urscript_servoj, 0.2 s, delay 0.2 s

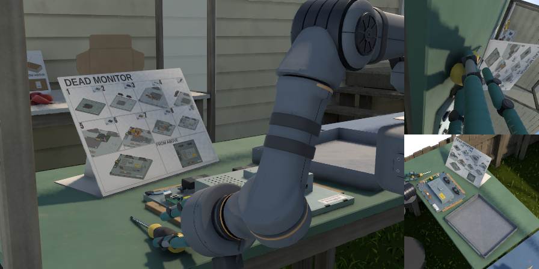R joints 17 -114 79 81 -95 84 -15, 424 336 31, 91 -6 -42, 27 85 46, 37. Torso joints 814. Base. Camera -252 756 362, 79 -57 -20, -59 -81 0
servoj([0.2916, -1.9974, 1.3807, 1.4068, -1.6509, 1.4641, -0.2626])
rq_move(181)
set_torso([0.814])
set_base([0.000, 0.000, 0.0000])

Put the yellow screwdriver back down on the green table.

servoj([0.3092, -2.0059, 1.3626, 1.4192, -1.6410, 1.4346, -0.2571])
rq_move(154)
set_base([0.000, 0.000, 0.0001])
